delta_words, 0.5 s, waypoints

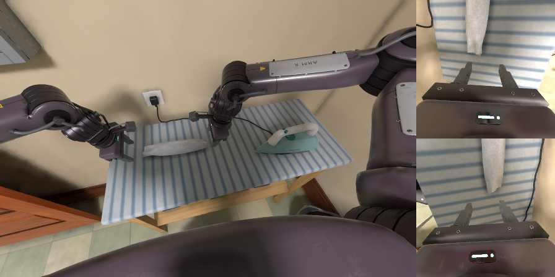R 15 491 363, -18 97 17, -20 -21 96, 60. L -291 492 298, 9 97 23, 20 21 -96, 60. Base. Camera 630, 0 81 58, 100 0 0

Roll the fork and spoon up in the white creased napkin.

done
